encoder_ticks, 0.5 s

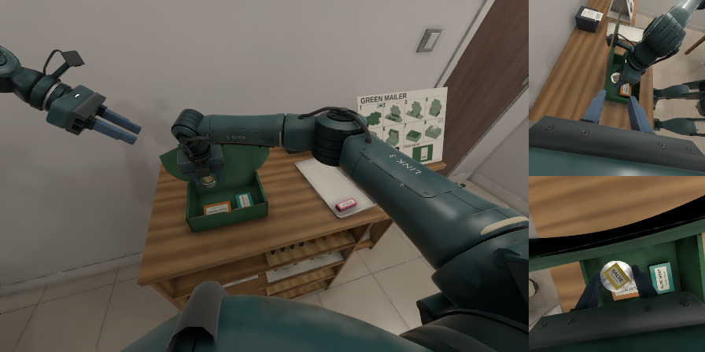R joints 88 3 -93 67 -105 80 -114, 562 38 106, 27 0 -96, 0 -100 0, 51. L joints 81 38 -55 65 112 -92 -59, 571 179 279, 1 -72 -70, -100 -1 0, 39. Torso joints 364. Base. Head -15 42. Camera 110 -21 499, 72 -19 -67, -26 -97 0
3046,2080,992,2813,853,2958,751,51,2973,2483,1423,2789,3321,999,1377,39,364,0,0,2048,1878,2526

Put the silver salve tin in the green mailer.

2966,2046,944,2748,806,2874,744,46,2973,2483,1423,2790,3322,999,1377,39,364,0,0,2048,1878,2526
